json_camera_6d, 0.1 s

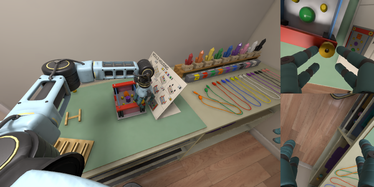R 473 158 306, 0 71 71, -76 -46 46, 112, tips 19 -66 131, 19 66 131, -19 66 131, -19 -66 131. L 21 52 631, 0 71 70, 84 -39 39, 32, tips 19 24 131, 19 -24 131, -19 -23 131, -19 23 131. Base. Head 27 45. Camera 603, 0 -71 -71
{"right": {"position": [0.473, 0.158, 0.306], "rotation": [-0.651, 0.537, -0.537, -0.759, -0.462, 0.460], "gripper": 0.112, "thumb": [0.019, -0.066, 0.131], "index": [0.019, 0.066, 0.131], "middle": [-0.019, 0.066, 0.131], "ring": [-0.019, -0.066, 0.131]}, "left": {"position": [0.021, 0.052, 0.631], "rotation": [-0.548, -0.589, 0.593, 0.836, -0.386, 0.390], "gripper": 0.032, "thumb": [0.019, 0.024, 0.131], "index": [0.019, -0.024, 0.131], "middle": [-0.019, -0.023, 0.131], "ring": [-0.019, 0.023, 0.131]}, "base": [0.000, 0.000, 0.000], "head": [0.466, 0.786]}

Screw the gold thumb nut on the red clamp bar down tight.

{"right": {"position": [0.473, 0.158, 0.306], "rotation": [-0.651, 0.536, -0.537, -0.759, -0.462, 0.459], "gripper": 0.112, "thumb": [0.019, -0.066, 0.131], "index": [0.019, 0.066, 0.131], "middle": [-0.019, 0.066, 0.131], "ring": [-0.019, -0.066, 0.131]}, "left": {"position": [0.028, 0.045, 0.637], "rotation": [-0.922, -0.271, 0.276, 0.387, -0.650, 0.655], "gripper": 0.031, "thumb": [0.019, 0.024, 0.131], "index": [0.019, -0.023, 0.131], "middle": [-0.019, -0.023, 0.131], "ring": [-0.019, 0.023, 0.131]}, "base": [0.000, 0.000, 0.000], "head": [0.466, 0.786]}
